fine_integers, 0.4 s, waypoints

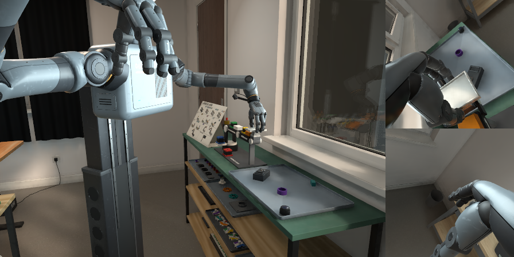R 456 -440 521, 0 0 -100, 98 -18 0, 96, tips 17 -13 122, 29 106 123, 6 107 125, -18 107 121. L 333 555 217, -1 1 -100, -72 69 1, 51, tips 17 -13 123, 27 -80 125, 6 -80 125, -14 -43 57. Base. Camera 738 -767 515, -49 84 -21, 87 50 -2
45626,-43995,52071,-24116,-20134,-73,9600,1691,-1275,12193,2906,10599,12349,560,10701,12461,-1797,10680,12108,33251,55535,21739,12252,-28805,-176,5098,1668,-1250,12341,2654,-7977,12471,560,-8020,12454,-1354,-4269,5654,0,0,0

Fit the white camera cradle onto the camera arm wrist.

45601,-44024,52069,-24115,-20133,-78,9600,1682,-1267,12195,2905,10593,12350,560,10697,12462,-1797,10676,12109,33251,55497,20563,12265,-28853,-176,3631,1777,-2585,12254,2565,-7201,12391,560,-7344,12332,-1344,-4274,5646,-2,3,-1
